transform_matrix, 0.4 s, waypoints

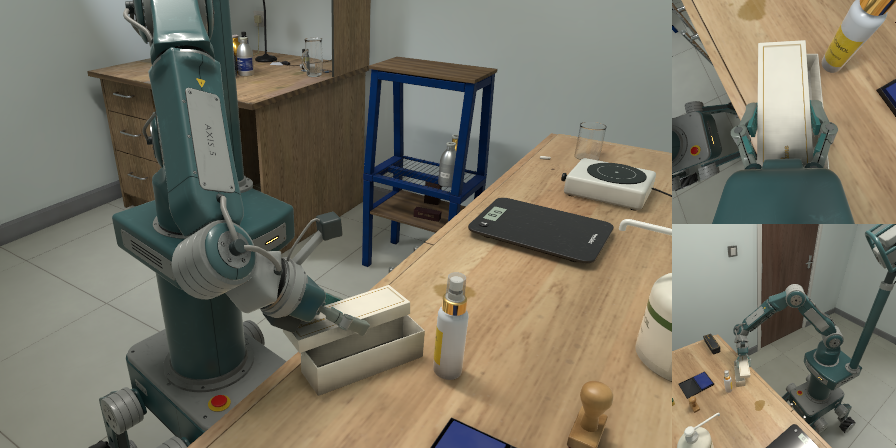R 548 -112 922, 29 74 -60, 95 -31 7, 51. Camera 952 -548 1355, -62 64 -45, 72 70 -1
matrix: 0.139 0.948 0.286 0.548 0.592 -0.311 0.744 -0.112 0.794 0.066 -0.604 0.922; gripper: 0.051

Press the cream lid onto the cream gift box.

matrix: 0.126 0.947 0.297 0.571 0.590 -0.312 0.745 -0.110 0.798 0.082 -0.597 0.915; gripper: 0.047
